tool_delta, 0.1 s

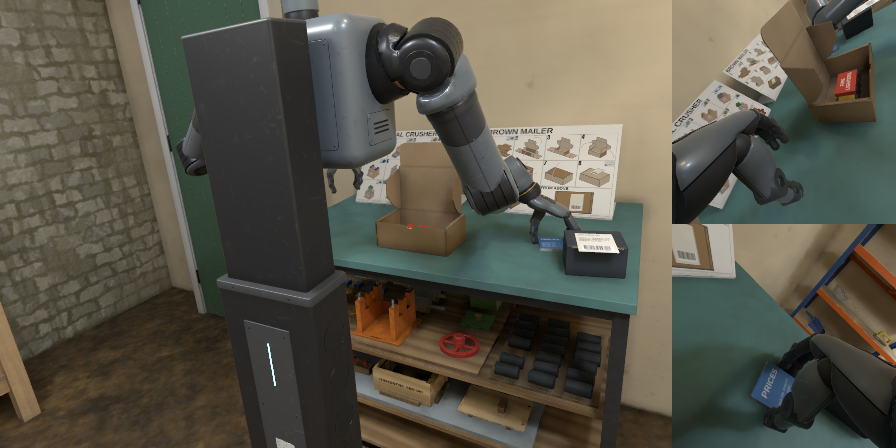R 541 466 1141, 2 100 0, 94 -2 -35, 61, tips 16 4 123, 27 81 125, 6 82 125, -16 81 121. L -3 330 1419, 5 100 1, -98 5 -17, 60, tips 16 -8 123, 27 -85 124, 6 -85 124, -16 -86 121. Base. Camera 482, -3 30 95, 99 10 0

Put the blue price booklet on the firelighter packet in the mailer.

R498502506499499500482t501508500i500497500m500497500r500494500 L500498501500500500501t500500500i499500500m500500500r500500500 B500500500
